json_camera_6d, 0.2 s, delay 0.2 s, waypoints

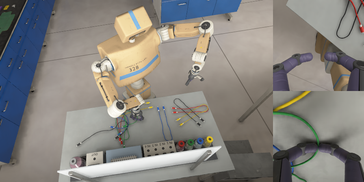R 7 245 1423, 6 66 75, 97 13 -19, 0, tips 0 -10 130, 0 7 130. L 428 -70 1379, -1 48 88, -65 66 -38, 21, tips 0 19 130, 0 -19 131. Base. Camera 1312, -9 -55 -83
{"right": {"position": [0.007, 0.245, 1.423], "rotation": [0.227, -0.737, 0.636, 0.972, 0.134, -0.191], "gripper": 0.000, "thumb": [0.000, -0.010, 0.130], "index": [0.000, 0.007, 0.130]}, "left": {"position": [0.428, -0.070, 1.379], "rotation": [0.761, 0.573, -0.304, -0.648, 0.662, -0.376], "gripper": 0.021, "thumb": [0.000, 0.019, 0.130], "index": [0.000, -0.019, 0.131]}, "base": [0.000, 0.000, 0.000]}

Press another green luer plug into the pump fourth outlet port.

{"right": {"position": [0.005, 0.231, 1.402], "rotation": [0.227, -0.737, 0.637, 0.972, 0.135, -0.190], "gripper": 0.001, "thumb": [0.000, -0.003, 0.130], "index": [0.000, 0.000, 0.131]}, "left": {"position": [0.428, -0.070, 1.379], "rotation": [0.761, 0.573, -0.304, -0.648, 0.663, -0.375], "gripper": 0.022, "thumb": [0.000, 0.020, 0.130], "index": [0.000, -0.019, 0.131]}, "base": [0.000, 0.000, 0.000]}
